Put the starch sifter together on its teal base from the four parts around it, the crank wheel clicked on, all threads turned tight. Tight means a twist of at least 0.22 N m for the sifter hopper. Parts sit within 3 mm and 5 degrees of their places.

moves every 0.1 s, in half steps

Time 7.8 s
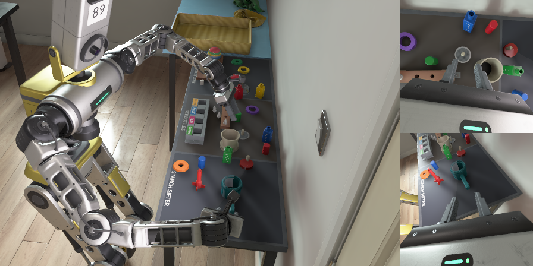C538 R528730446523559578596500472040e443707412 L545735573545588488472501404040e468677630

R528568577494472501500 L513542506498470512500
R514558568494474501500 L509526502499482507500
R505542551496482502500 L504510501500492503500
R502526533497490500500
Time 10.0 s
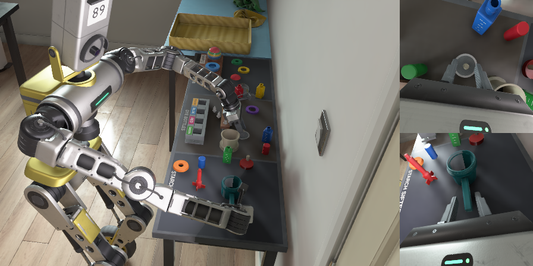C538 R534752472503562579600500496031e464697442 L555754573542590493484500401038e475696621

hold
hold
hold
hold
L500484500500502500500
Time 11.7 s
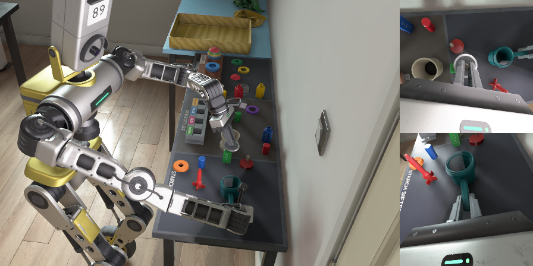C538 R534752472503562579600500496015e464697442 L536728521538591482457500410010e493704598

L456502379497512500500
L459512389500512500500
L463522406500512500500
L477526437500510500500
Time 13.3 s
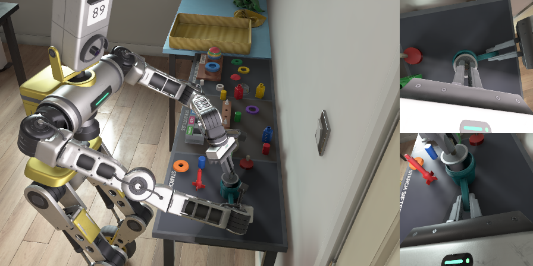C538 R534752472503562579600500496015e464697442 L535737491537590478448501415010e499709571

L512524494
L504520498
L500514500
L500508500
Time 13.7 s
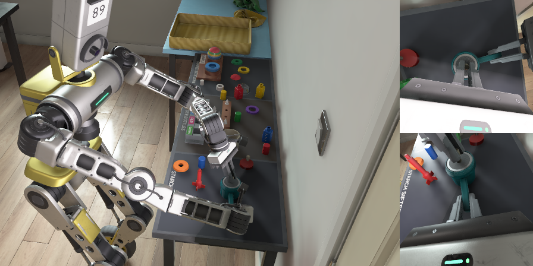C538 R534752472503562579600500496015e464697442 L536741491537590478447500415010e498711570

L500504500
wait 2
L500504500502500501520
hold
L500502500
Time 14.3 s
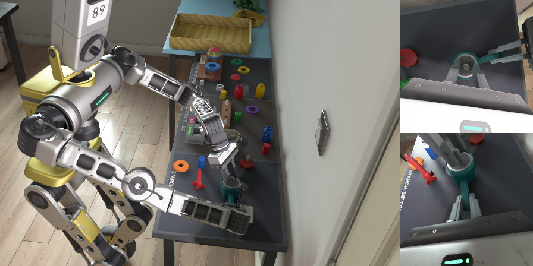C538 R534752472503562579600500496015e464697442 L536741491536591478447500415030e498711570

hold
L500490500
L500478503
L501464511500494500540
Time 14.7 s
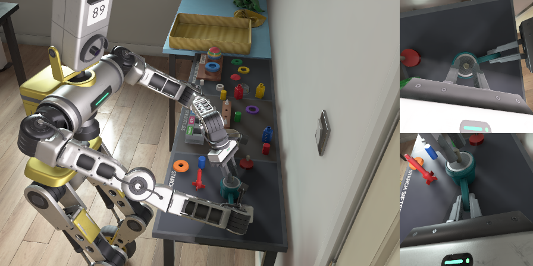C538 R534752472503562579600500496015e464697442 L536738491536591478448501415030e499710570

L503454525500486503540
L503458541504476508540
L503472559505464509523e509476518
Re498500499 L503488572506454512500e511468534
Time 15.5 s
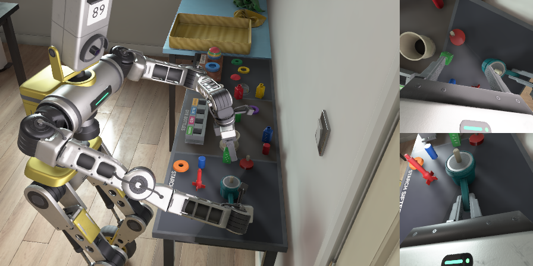C538 R534752472503562579600500496015e464697442 L537731520525597502506500400094e502697583

L502502579499450514500e493466553
L502502579497450516500e485478553
Re497504497 L502500579495448516500
L502502577494450513500
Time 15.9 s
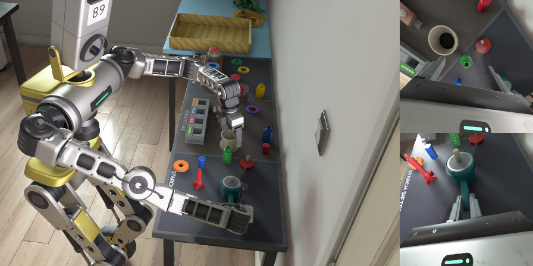C538 R534752472503562579600500496015e464697442 L538731537513599506543500410094e499693595

L502502577494450513500
L503504572493450512500
L502510564491452511500
L500514547492462509500
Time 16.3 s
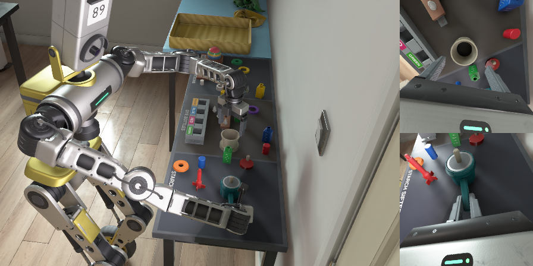C538 R534752472503562579600500496015e464697442 L538732552502600503573500431094e493692605

L501514527495474506500
L501510511497484503500
hold
hold
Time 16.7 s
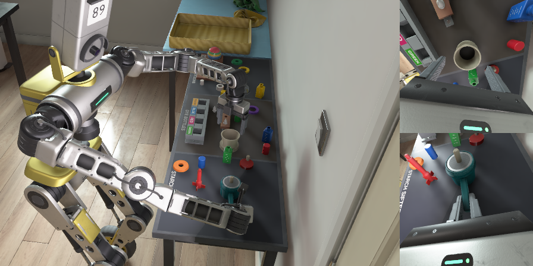C538 R534752472503562579600500496015e464697442 L538734554500600501579501439094e491692607

L500500500
hold
L500506500
L500514500498500499500
L500528500
L500542500
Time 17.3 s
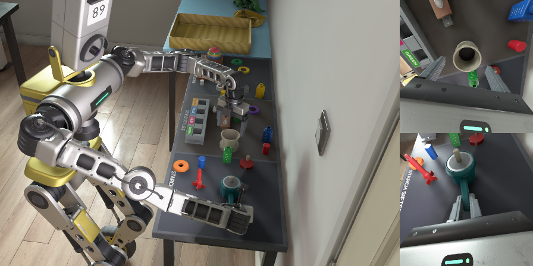C538 R534752472503562579600500496015e464697442 L538737555500600500579500439094e491693608

L501546498
L500542500
L500530500
L500518500
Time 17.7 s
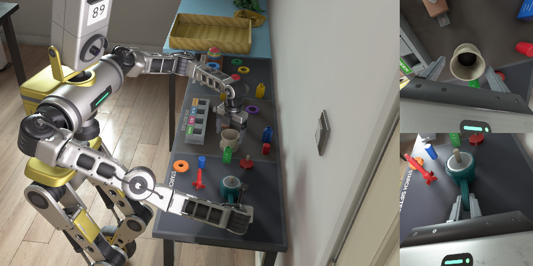C538 R534752472503562579600500496015e464697442 L538746554500600500579500439094e490695608

L500510500498502499500
hold
L500500500500500500500
hold
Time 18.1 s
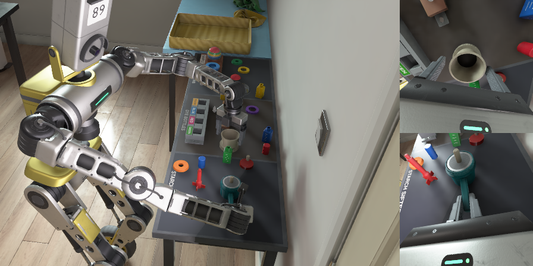C538 R534752472503562579600500496015e464697442 L538747554501600500579499438094e489696608

L500500500500500500460
L500500500500500500460
L500500500500500500460
L500500500500500500490
L500498500500500500490
L500498500500500500490
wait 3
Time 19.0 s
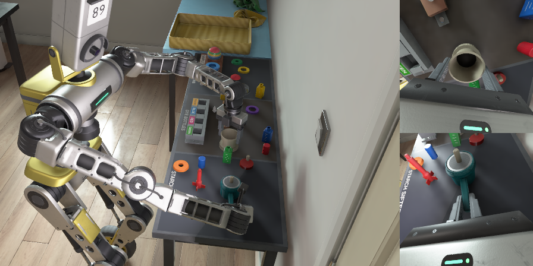C538 R534752472503562579600500496015e464697442 L538747554501600500579499438072e489696608

hold
L500486500
L500468500
L501440496500502500500
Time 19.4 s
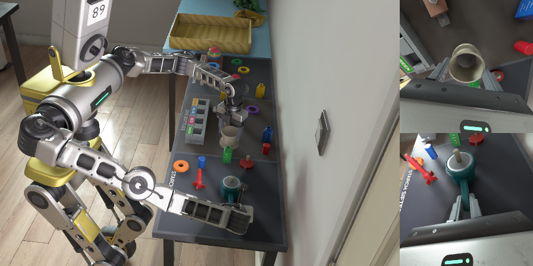C538 R534752472503562579600500496015e464697442 L538742554501600500579499438072e490695608

L500420487
L498416467500500497500
L498426449498500496500e530476470
Re497504497 L497446428498496496500e536474459
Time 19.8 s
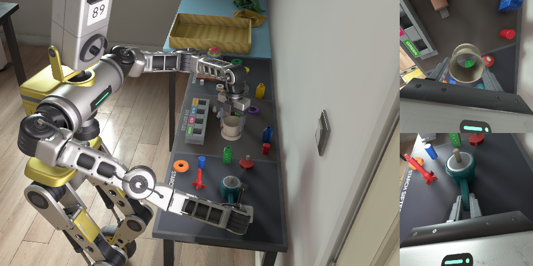C538 R534752472503562579600500496015e465696442 L538725546503600499578497438072e494690604

L497466412497492495500e539474449
L497484402497486495500e538484438
Re498500499 L497494399497478497500e534484433
L495498398497470500500e532490426
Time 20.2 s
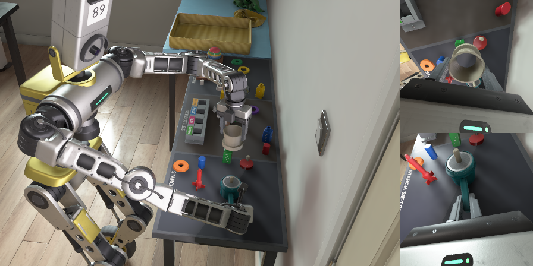C538 R534752472503562579600500496015e464697442 L537722525506600498586494449072e503686591

L495498398497464500500
L494500400497458503500
L493502401498456506500
L493504407501460506500
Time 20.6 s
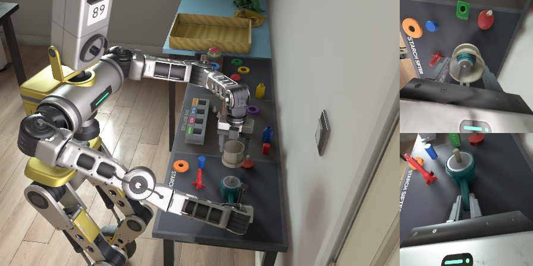C538 R534752472503562579600500496015e464697442 L536722503503600498598497478072e508686571

L493508417502464504500
L495510439502472504500
L498510465500480503500
L501506486
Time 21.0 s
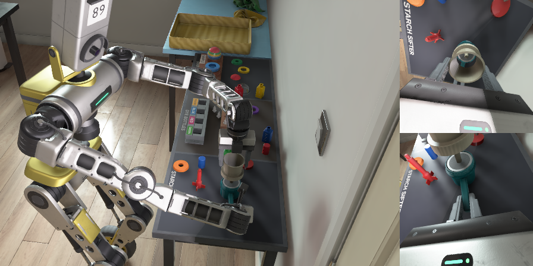C538 R534752472503562579600500496015e464697442 L535724491501600500600499497072e508686557

hold
L500500500
hold
L500502500
L500510500
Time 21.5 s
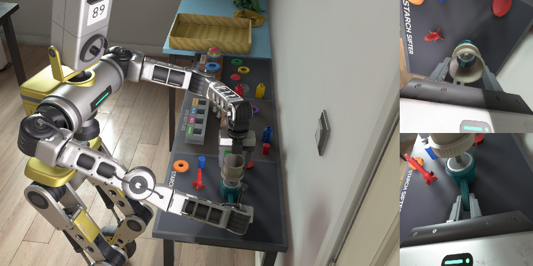C538 R534752472503562579600500496015e464697442 L535725491501600500600499497072e508686556

L500520500
L498530499
L498538499
L500534500
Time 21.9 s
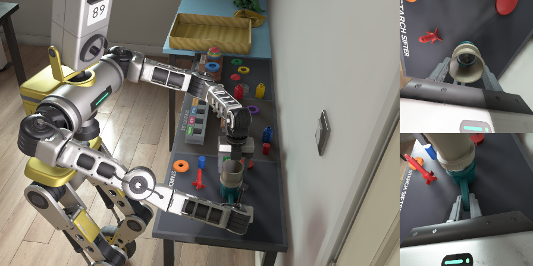C538 R534752472503562579600500496015e464697442 L535732491501600500600499497072e508689557

L500526500
L500516500
L500510500500506500500
R500502500 L499508502500542500500
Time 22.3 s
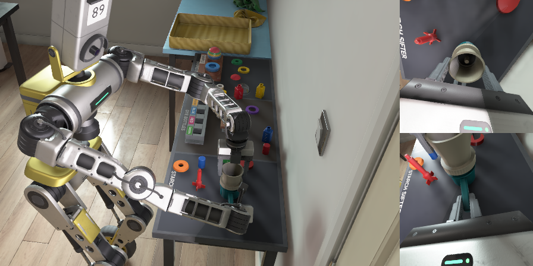C538 R534751472503562579600500496015e465697442 L535734491500600500600500491071e507690557

L499508502500582500500
L497508503500600500500
L497508503498604499500
L497508503498604499500
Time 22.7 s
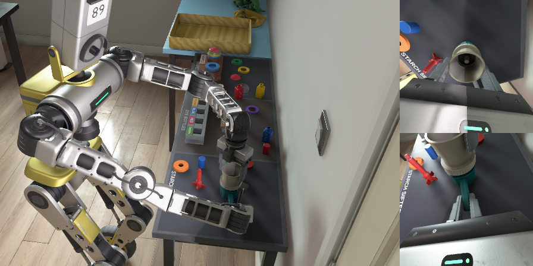C538 R534751472503562579600500496015e465697442 L534734491501600500568499427071e508688558

L497508503500604500500
L497508503500604500500
L499508504500604500500
L498508506500606500500
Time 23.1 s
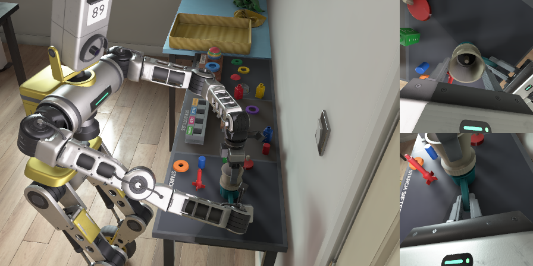C538 R534751472503562579600500496015e465697442 L534734491501600500497500400071e508686558

L499508504500606500500
L501508506499604502500
L501508506499604502500
L501508506500604500500
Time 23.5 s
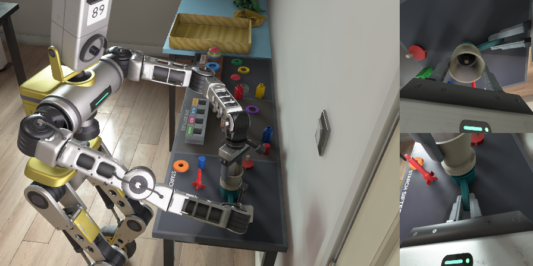C538 R534751472503562578600500496015e465697442 L534734492501600500427500431071e509684559

L501508506500604500500
L502508504502604501500
L502508504502604501500
L502508504502604501500
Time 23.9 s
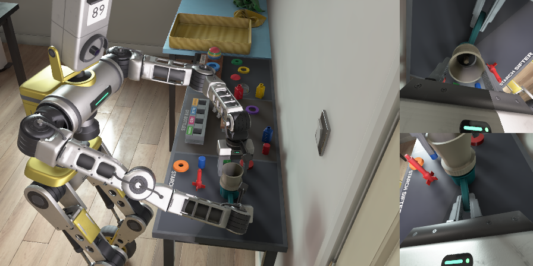C538 R534752472503562579600500496015e464697442 L535735492500600500400500502071e509683559

L503506505502604501500
L502506504502604501500
L503506503500604500500
L503506503500604500500
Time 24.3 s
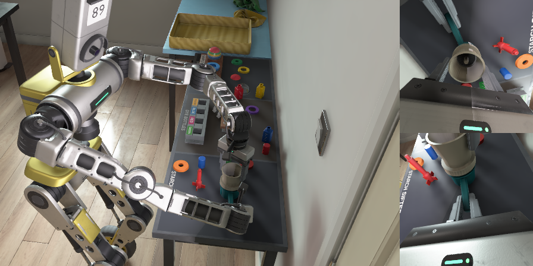C538 R534752472503562579600501496015e464697442 L535735492500600500430500571071e509681559

L503506503501604498500
L503506500501604498500
L503506500501604498500
L503504500501604498500
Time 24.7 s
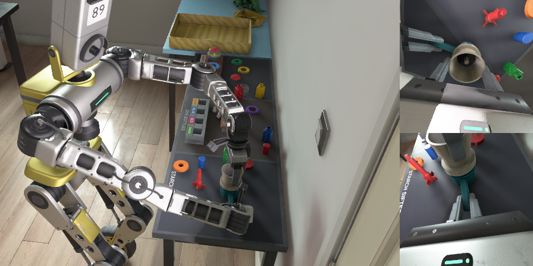C538 R534752472503562579600501496015e464697442 L535735491500600500500500600071e509680559

L503504500500604500500
L501504498500604500500
L500504500501602498500
L500504500501586498500
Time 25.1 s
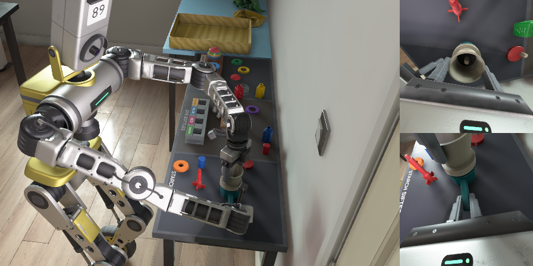C538 R534752472503561579600500496015e464697442 L535735491500600500569500573071e509679558

L500504500500562500500
L500504500500534500500
hold
hold
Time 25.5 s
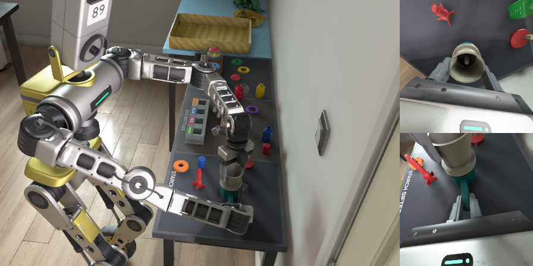C538 R534752472503562579600500496015e464697442 L535735491500600500582500557071e509679558

L502502501500500500513
L502500501500494500500
L502500501500474500500
L502500501500450500500
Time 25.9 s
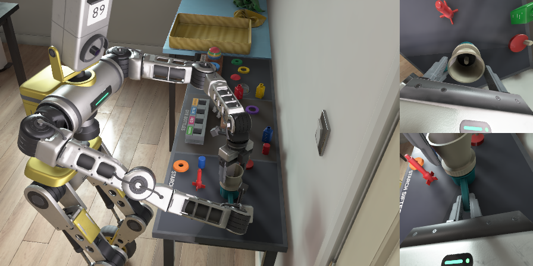C538 R534752472503561579600500496015e464697442 L535735491500600500574500567084e509679558

L502500501500424500500
L502500501500406500500
L502500501500398500500
L500500503500394500500
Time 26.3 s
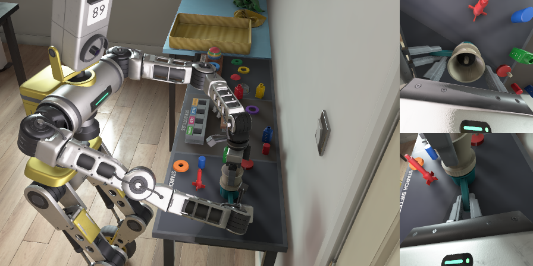C538 R534752472503561579600500496015e464697442 L535735491500600500512500599084e509680558

L500500503500394500500
L500500503500396500500
L499500502500396500500
L497500503500394500500
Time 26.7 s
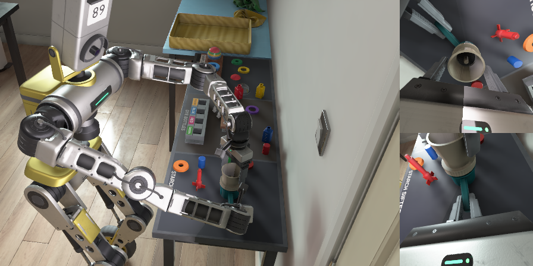C538 R534752472503561579600500496015e464697442 L535735492500600500438500578084e509681559

L497500503500394500500
L499500502500394500500
L497500500500396500500
L496502499500396500500
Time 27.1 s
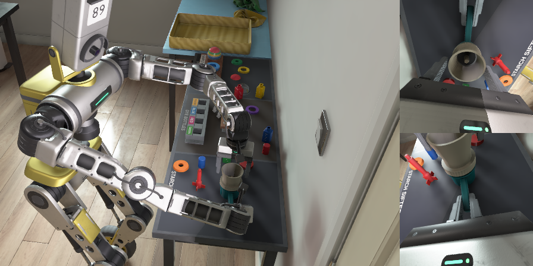C538 R534752472503561579600500496015e464697442 L535735492500600500401500511084e509682560

L496502499500394500500
L498500499500394500500
L498498499500396500500
L498500499500396500500
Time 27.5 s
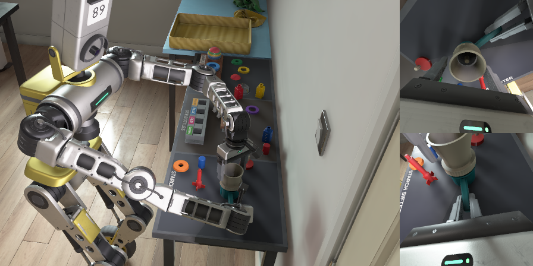C538 R534752472503561579600500496015e464697442 L534735492500600500423500436084e509683560

L497500497500394500500e496514502
Re497504497 L497500497500394500500
L500502497500394500500
L500502497500396500500
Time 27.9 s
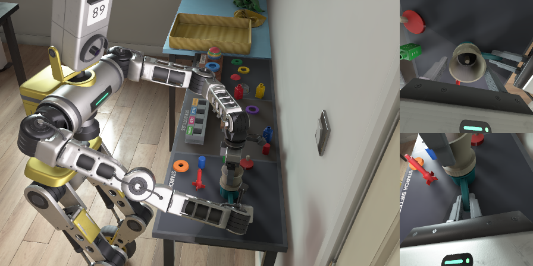C538 R534752472503561579600500496015e464697442 L534735492500600500492500400084e508686559

L500500497500396500500
L500500497500394500500
L503500497500394500500
L503500497500398500500
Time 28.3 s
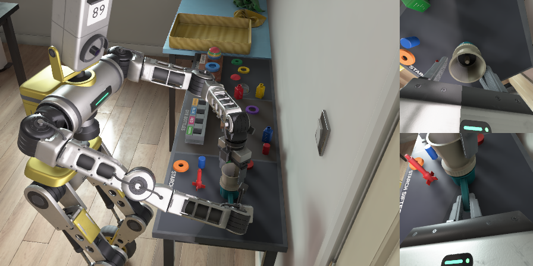C538 R534752472503561579600500496015e464697442 L534735491501600500565499424084e508687558

L501500498500414500500
L501500498500436500500
L501500498500466500500
hold
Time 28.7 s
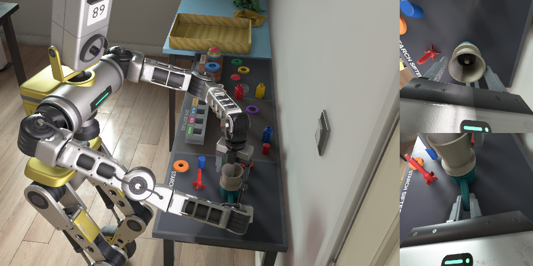C538 R534752472503561579600500496015e464697442 L534735491501600500589499455084e508689557

hold
L500500500500500500460
L500500500500500500460
L499500502500500500460
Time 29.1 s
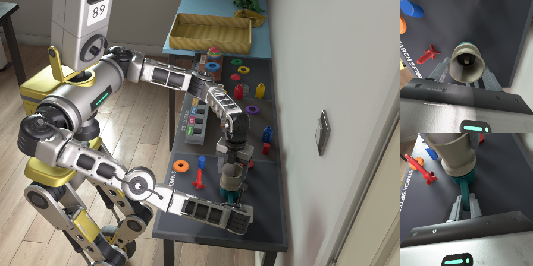C538 R534752472503561579600500496015e464697442 L534735491501600500589499455072e508689557

L500500500500500500490
L500500500500500500490
L500500500500500500490
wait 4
L499500502500524500506
L499500502500552500500
L499500502500576500500
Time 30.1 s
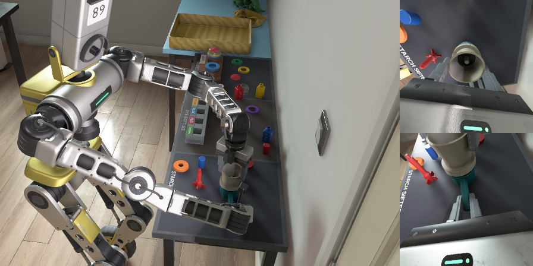C538 R534752472503562579600500496015e464697442 L534735491501600500580499439072e508688558

L497500503500594500506
L499500504500602500500
L499500504500604500500
L499500504500604500500
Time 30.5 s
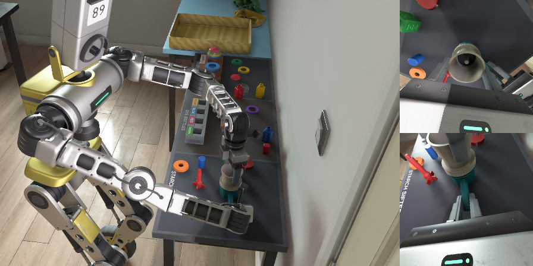C538 R534751472503562579600500496015e464697442 L534735491501600499517499402072e508686559

L499500504500604500500
L502500504500604500500
L502500504500604500500
L502500504500604500500
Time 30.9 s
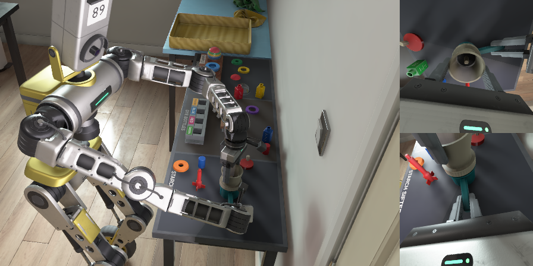C538 R534751472503562579600500496015e464697442 L534735492500600500443500418072e509685559

L502500504500604500500
L503500505500604500500
L505500504500604500500
L503500503500604500500
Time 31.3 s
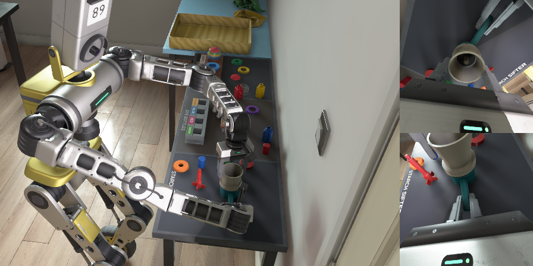C538 R534751472503562579600500496015e464697442 L534735492500600500401500483072e509683560

L504500501500604500500
L504500501500604500500
L504500501500604500500
L504500501500604500500
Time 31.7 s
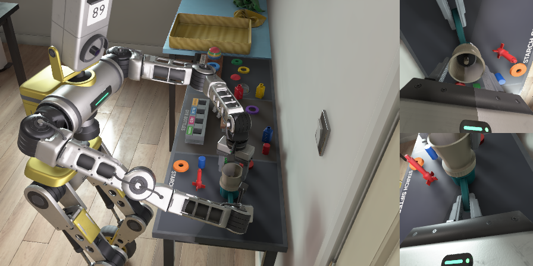C538 R534752472503562579600501496015e464697442 L535736492500600500418500558072e509682559

L503500500500604500500
L503500500500604500500
L504500498500604500500
L503500497500604500500
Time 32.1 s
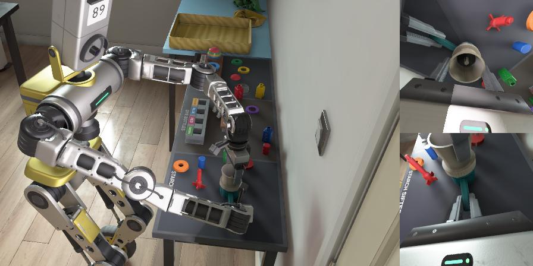C538 R534752472503562579600501496015e464697442 L535736492500600501484499599072e509680558

L501500498500600500500
L501500498500584500500
L500500500500562500500
L500500500500534500500
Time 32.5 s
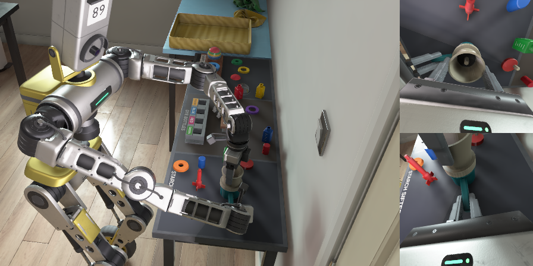C538 R534752472503562579600501495015e464697442 L535736491500600501544499590072e509680558

L500500500500512500500
hold
hold
L500500500500514500500
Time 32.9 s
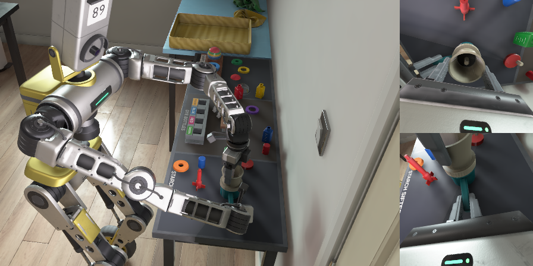C538 R534752472503562579600500495015e464697442 L535736491500600501549499587072e509680558

L500500500500530500500
L500500500500546500500
L498500499500554500500
L498500499500548500500
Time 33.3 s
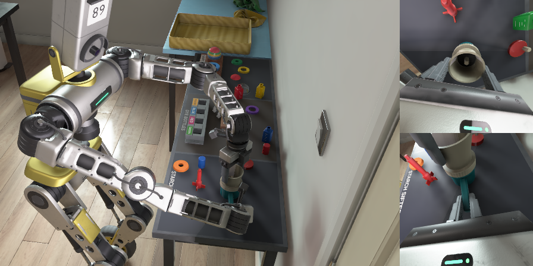C538 R534752472503561579600500496015e464697442 L535736491500600501574499567072e509679558

L500500500500536500500
L500500500500520500500
hold
hold
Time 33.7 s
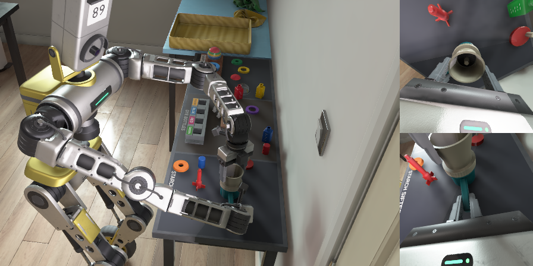C538 R534752472503561579600500496015e464697442 L535736491501600501584499554072e509679558

L500500500500498500512
L500500500500494500500
L500500500500480500500
L502500501500462500500
